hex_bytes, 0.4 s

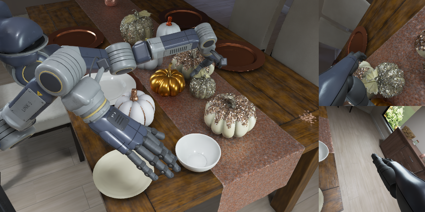R -57 492 408, 0 100 0, 95 0 -31, 28, tips 56 104 74, 26 141 101, 5 153 102, -17 145 98, -40 121 88. L 195 668 1012, -30 94 18, -77 -13 -62, 96, tips 15 36 106, 21 -130 107, 4 -131 108, -13 -131 105, -30 -123 85. Camera 794, 1 64 76, 100 -1 0

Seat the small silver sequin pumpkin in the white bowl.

800800800800800800B5D8008008008008008008008008008008008008008008008E47EAA817E38067CD000800800800800800800800800800800800800800800800
